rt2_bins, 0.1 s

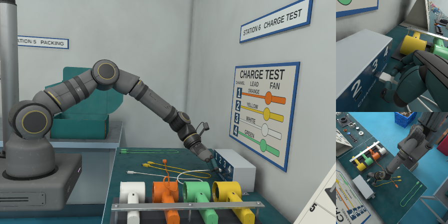R 646 15 40, 56 1 -83, 1 -100 0, 6, tips 15 26 91, 15 50 92, 6 38 53. Base. Camera 345 -799 356, 15 98 -14, 99 -14 5

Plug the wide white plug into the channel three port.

0 130 128 128 128 128 128 255 128 128 128 128 128 128 128 128 128 128 128 128
